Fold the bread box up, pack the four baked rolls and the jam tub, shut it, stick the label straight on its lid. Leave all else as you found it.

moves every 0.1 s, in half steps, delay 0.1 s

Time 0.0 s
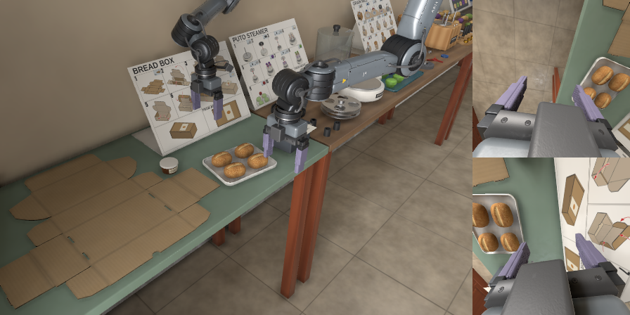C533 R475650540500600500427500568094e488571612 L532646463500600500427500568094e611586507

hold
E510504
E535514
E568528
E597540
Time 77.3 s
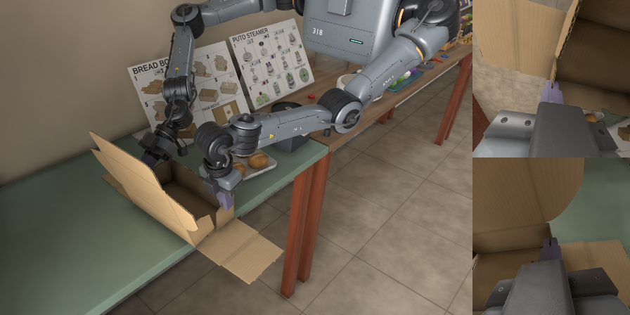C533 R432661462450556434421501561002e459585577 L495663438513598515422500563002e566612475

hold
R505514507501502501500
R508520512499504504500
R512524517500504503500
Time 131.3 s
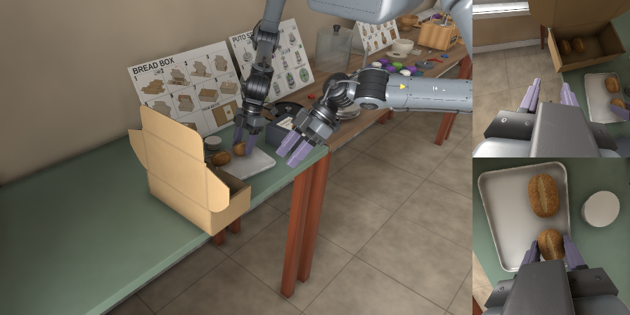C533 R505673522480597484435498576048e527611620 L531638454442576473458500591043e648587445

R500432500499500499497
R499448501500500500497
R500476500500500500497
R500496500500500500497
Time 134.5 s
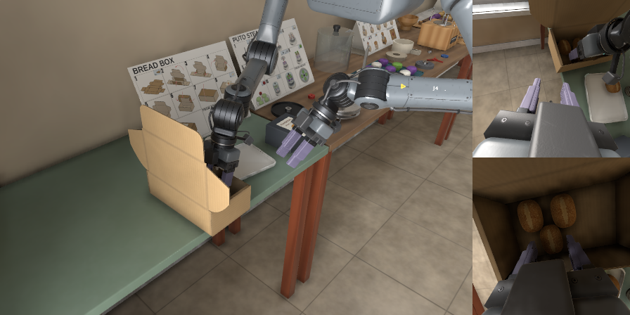C533 R485665461482597481426500567061e520607558 L531638454442576473458500591043e648587445

R508430562501506499500
R505460592501510499500
R503482612501514501500
R500492620501514501500
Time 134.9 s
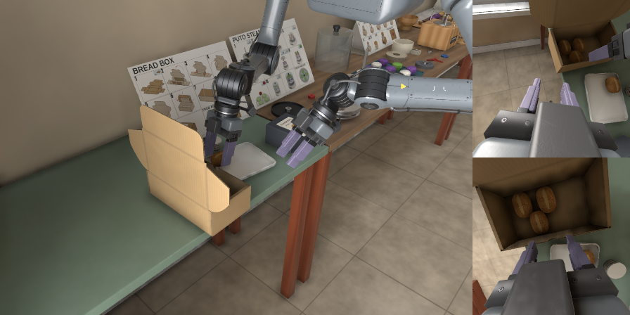C533 R487651477482597482430500571061e522612570 L531638454442576473458500591043e648587445

R502498619501514499500
R501504613501514499500
R502526592500512500500
R500560562
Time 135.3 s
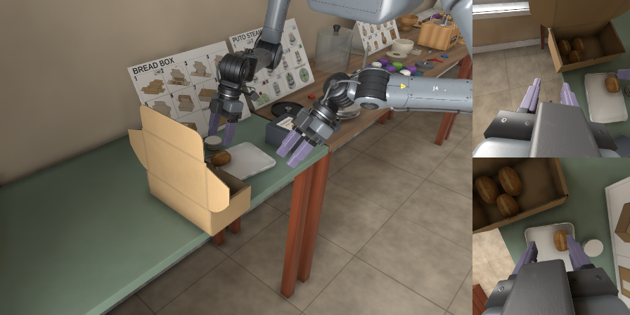C533 R487651502480597484437500578061e527616593 L531638454442576473458500591043e648587445

R501560534503504500500
R502530513
R499506501
hold
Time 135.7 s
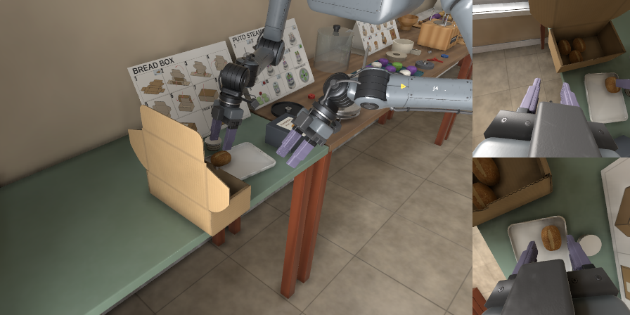C533 R487661509479597485439499580061e530616601 L531638454442576473458500591043e648587445

hold
R501534499500498500497
R501566496
R501568499
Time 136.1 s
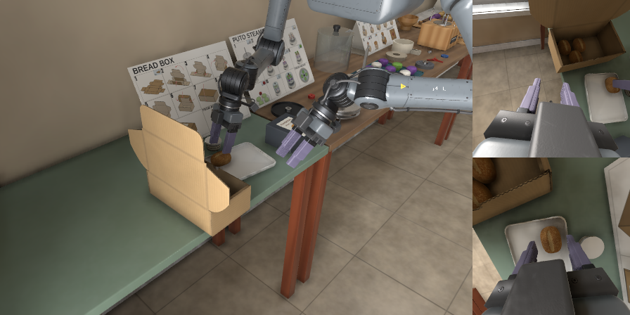C533 R487666508479597485439499579061e530616601 L531638454442576473458500591043e648587445

R500552500e496500502
R500530500
R500510500499500501497
R500502500
